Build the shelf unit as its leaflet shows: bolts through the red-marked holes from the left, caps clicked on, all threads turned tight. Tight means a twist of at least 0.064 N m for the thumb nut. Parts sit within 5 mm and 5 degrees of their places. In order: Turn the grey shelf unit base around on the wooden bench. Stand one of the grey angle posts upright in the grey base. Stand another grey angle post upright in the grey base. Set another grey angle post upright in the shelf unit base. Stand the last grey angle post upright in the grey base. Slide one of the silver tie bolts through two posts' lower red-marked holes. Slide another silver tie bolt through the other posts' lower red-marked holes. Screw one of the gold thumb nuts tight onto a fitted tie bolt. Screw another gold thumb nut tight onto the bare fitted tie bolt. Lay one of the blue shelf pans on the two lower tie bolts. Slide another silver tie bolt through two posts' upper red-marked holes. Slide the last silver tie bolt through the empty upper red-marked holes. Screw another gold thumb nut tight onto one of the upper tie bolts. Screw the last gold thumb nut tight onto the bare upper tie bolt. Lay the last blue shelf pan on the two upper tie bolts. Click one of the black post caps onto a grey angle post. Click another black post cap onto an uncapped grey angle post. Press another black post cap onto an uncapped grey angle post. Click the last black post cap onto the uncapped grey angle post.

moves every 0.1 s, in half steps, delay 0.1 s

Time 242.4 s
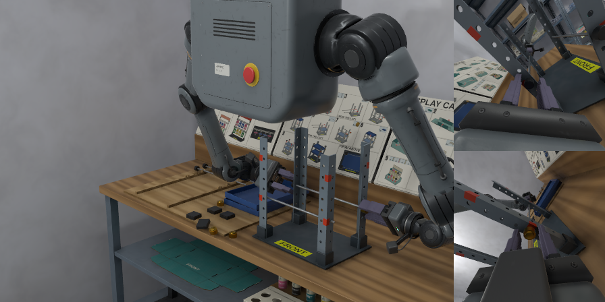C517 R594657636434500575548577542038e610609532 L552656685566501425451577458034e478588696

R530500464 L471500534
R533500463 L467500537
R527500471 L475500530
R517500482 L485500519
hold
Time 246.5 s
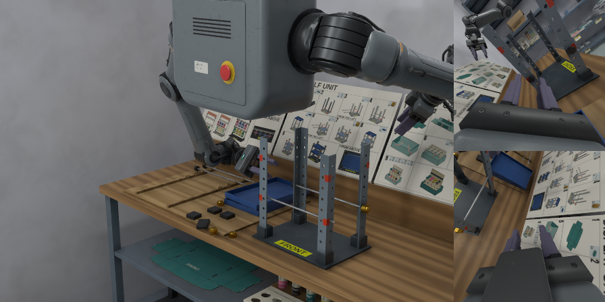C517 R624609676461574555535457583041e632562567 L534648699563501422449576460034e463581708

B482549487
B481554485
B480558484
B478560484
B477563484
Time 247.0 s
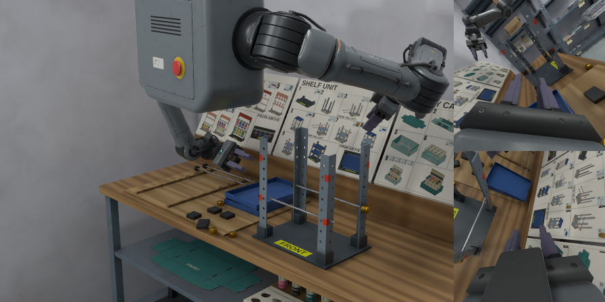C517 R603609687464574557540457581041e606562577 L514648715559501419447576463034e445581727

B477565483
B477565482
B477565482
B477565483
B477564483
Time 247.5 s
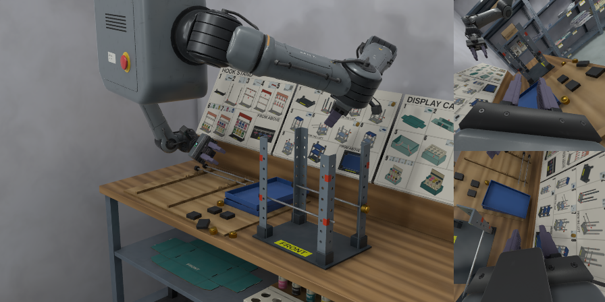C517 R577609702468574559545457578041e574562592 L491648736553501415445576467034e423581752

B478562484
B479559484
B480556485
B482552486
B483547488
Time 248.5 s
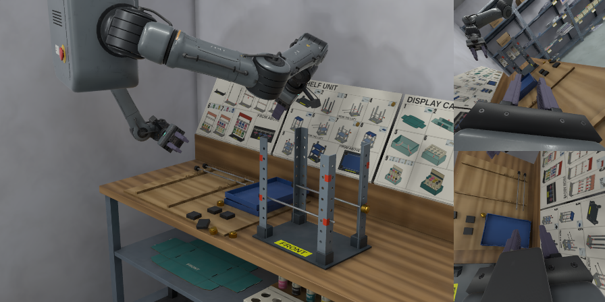C517 R542609727474574562553457573041e526562620 L459648770545501410442576472034e392581794

B497509497
hold
hold
hold
hold
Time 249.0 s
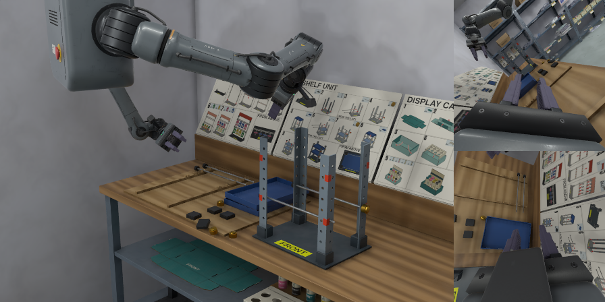C517 R540609729474574562553457573041e522562622 L458648772544501410441576473034e389581798

hold
R496506503498494495500
R494514503496488486500
R486526506491480475500
R477540506488470467500
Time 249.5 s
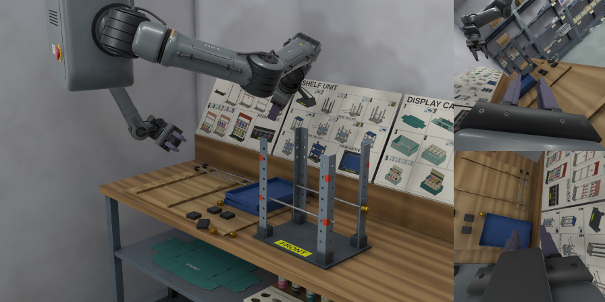C517 R538613730477579557542455579041e522560624 L457648772544501410441576473034e389581798

R464554504485462465500
R453566500482460466500
R440576493479458466500
R432584487478456468500
R429586485480458474500
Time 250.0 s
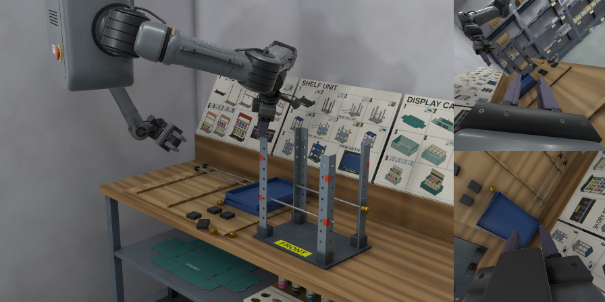C517 R526629729486592537498462593041e521560631 L457648772544501410441576473034e389581798

R428588482480460478500
R427586480481462481500
R425586479481462485500
R426588477480464487500
R431586477480464487500
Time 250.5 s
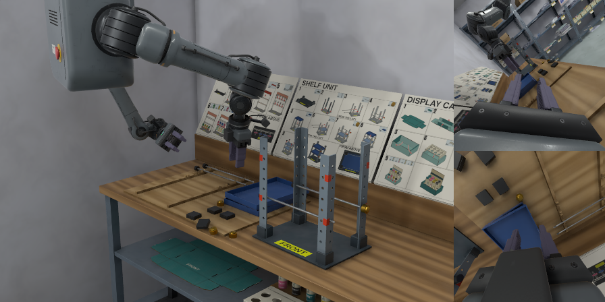C517 R504656723495599513454486588041e514568644 L457648772544501410441576473034e389581798

R445586480481466490500
R461582484482472491500
R480564491489486494500
R495542497496496498500
R501522498
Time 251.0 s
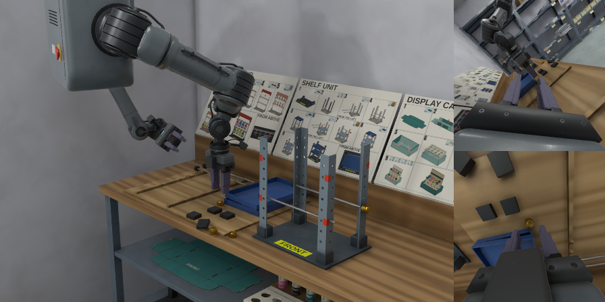C517 R494676720500600500436500577041e505575654 L457648772544501410441576473034e389581798

hold
hold
hold
R503510499
R503522499
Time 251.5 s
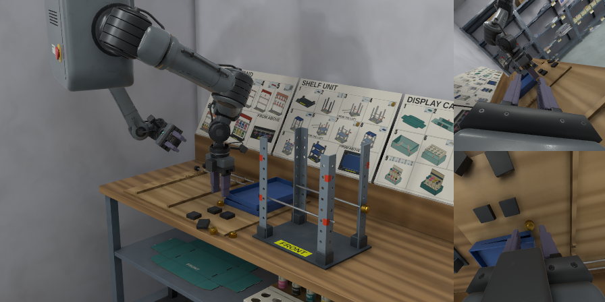C517 R494677720500600500437500577041e504576654 L457648772544501410441576473034e389581798

R500528500
R499530502
R500526500
R500520500502500501500
R500512500
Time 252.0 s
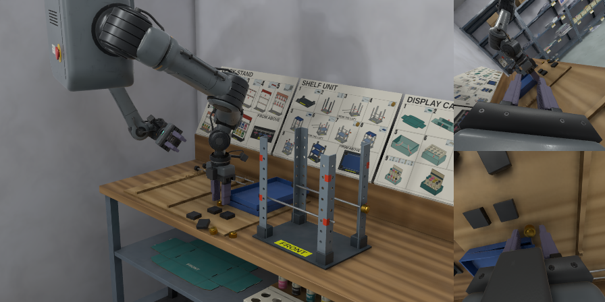C517 R495684720500600500437500577041e501579656 L457648772544501410441576473034e389581798

hold
hold
hold
R500500500500500500460
hold
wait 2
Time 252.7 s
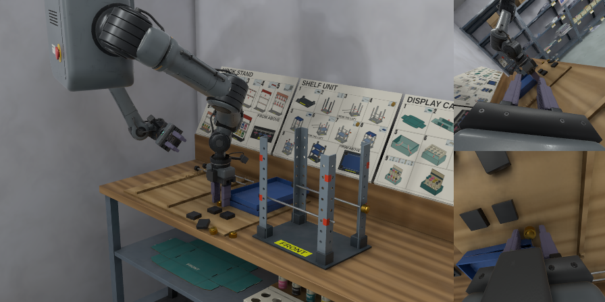C517 R495685720500600500437499577033e501579655 L457648772544501410441576473034e389581798

hold
hold
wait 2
R500480500 L500490500496500507500
R500460500 L500480500492498516500
R500444500504496502500 L503474504485496528500
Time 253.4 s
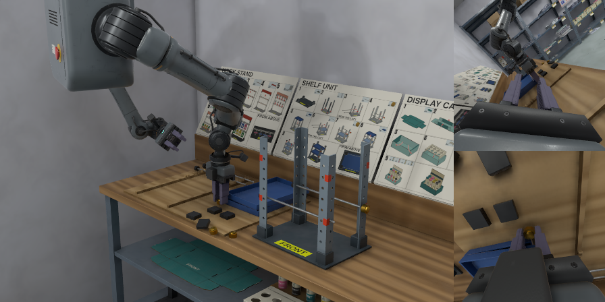C517 R494682720500600501437499577024e502579655 L457647772544501410439573471034e389580799

R489442494509492505500 L502474505481496540503
R458464476522480509500 L502478505476494546500
R427490455536468512500 L501484507475492548500
R410502434544462514500 L499494506472494549500
R413500429549460515500 L504496509472494549500
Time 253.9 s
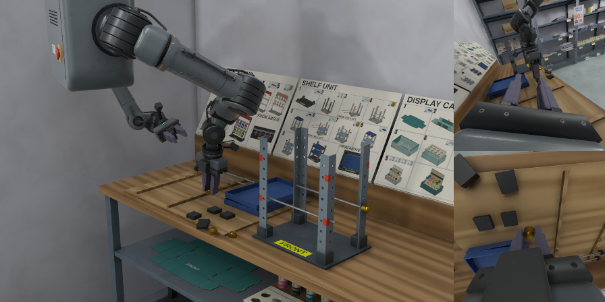C517 R483673713491597520424480562024e512577637 L458641773549501413418536455037e386571803

R430494431553462510500 L504500509471494550500
R448490436555464507500e493500351 L503504511471494550500
R470488441554466504500 L503508511469494549500
R491486448556468500500 L508510511470496548500
R513484457558470497500 L508512511470498548500
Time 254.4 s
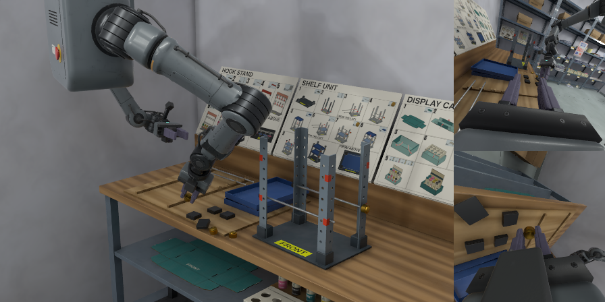C517 R469670695471577557412455516024e512578597 L459642776553501415417480448037e381571803

R532482465555474495500 L507512508470498548500
R535484476541482495500 L506514510469498549500
R527490487528490494500 L508514511469500549500
R514496494515496497500 L507516508471500546500
R506500497504498500500 L508514506474500541500
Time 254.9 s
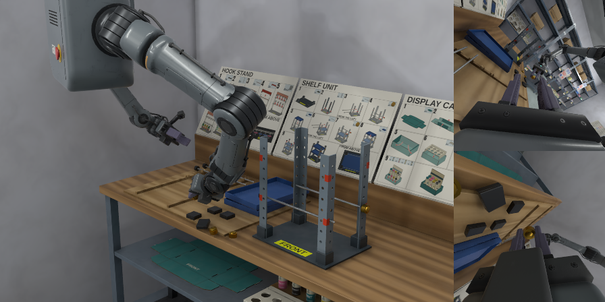C517 R476666689462552577410460483024e508576581 L461646779553501415439432461037e382575801

L507512504481502531500
L505508503487502520500
L503504504494500511500
hold
hold
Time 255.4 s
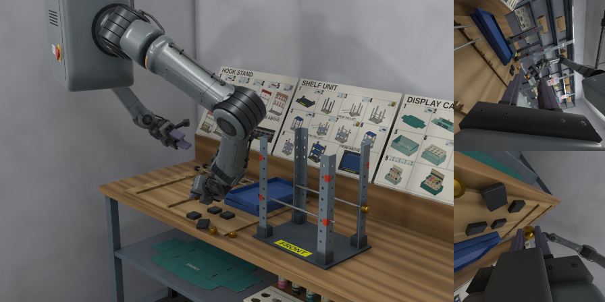C517 R476666688462551577410460482024e508576581 L462648780553501415455415472037e384577800

hold
B500498500
B500493502
B501486504
B501479505
B501471507
